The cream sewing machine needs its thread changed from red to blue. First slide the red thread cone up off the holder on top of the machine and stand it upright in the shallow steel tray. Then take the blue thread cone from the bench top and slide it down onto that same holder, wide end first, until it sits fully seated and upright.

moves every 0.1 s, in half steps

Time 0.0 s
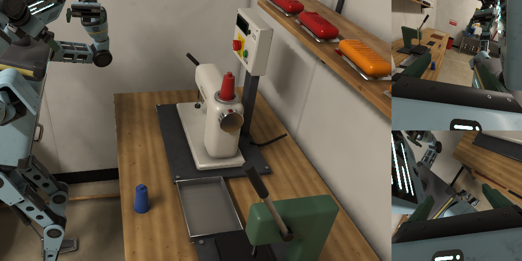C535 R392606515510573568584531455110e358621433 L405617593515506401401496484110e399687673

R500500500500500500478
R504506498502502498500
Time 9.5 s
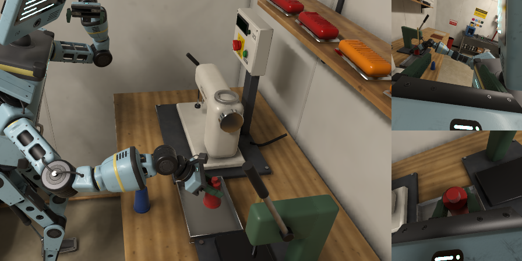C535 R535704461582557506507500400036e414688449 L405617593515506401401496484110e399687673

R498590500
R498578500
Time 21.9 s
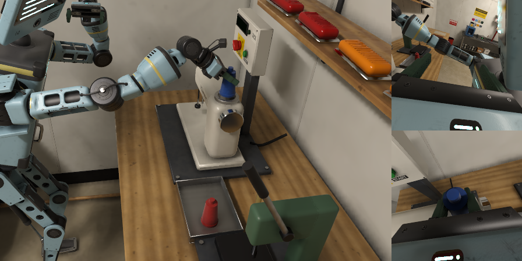C535 R547645544580558515518500402035e439648509 L405617593515506401401496484110e399687673

R500500502
R500500500
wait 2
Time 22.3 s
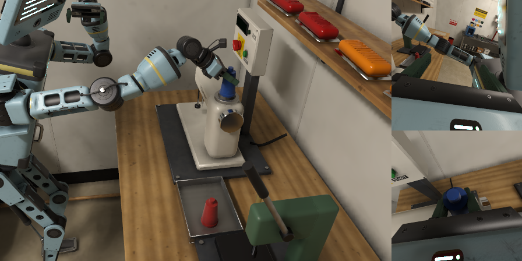C535 R547645544580558515518500402035e439648509 L405617593515506401401496484110e399687673

hold
R500502500
R500508502
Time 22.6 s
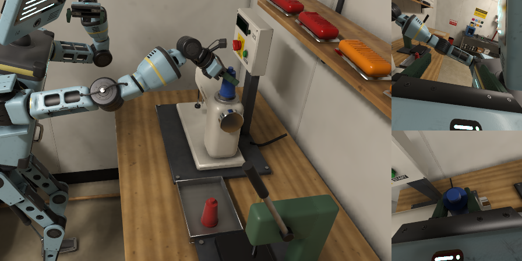C535 R547645544580558515518500402035e440648509 L405617593515506401401496484110e399687673

R498510502
R498512502
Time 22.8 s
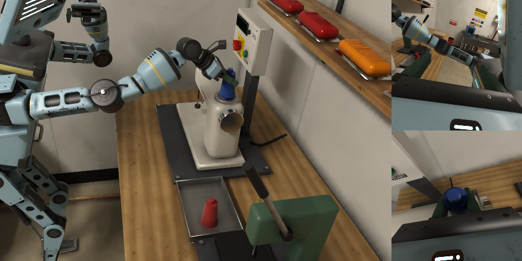C535 R547647544580558515518500402035e440650508 L405617593515506401401496484110e399687673

R500510500
R500510498
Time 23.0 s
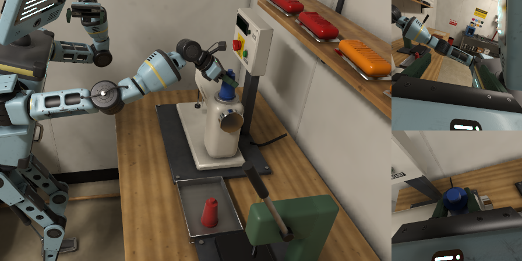C535 R547648544580558515518500402035e440651508 L405617593515506401401496484110e399687673

R500510500
R500512500
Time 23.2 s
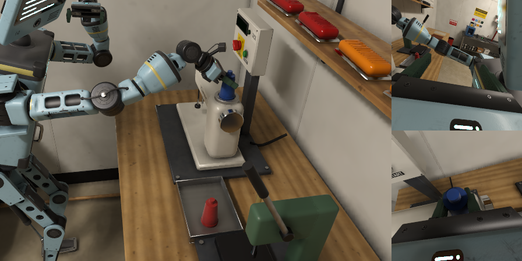C535 R547649544580558515518500402035e440652507 L405617593515506401401496484110e399687673

R500512500
R500512500
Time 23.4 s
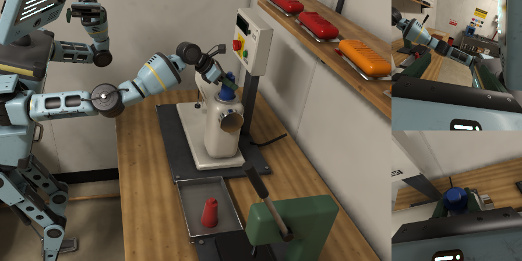C535 R547650544580558515518500402035e440653507 L405617593515506401401496484110e399687673

R500510500
R500512500
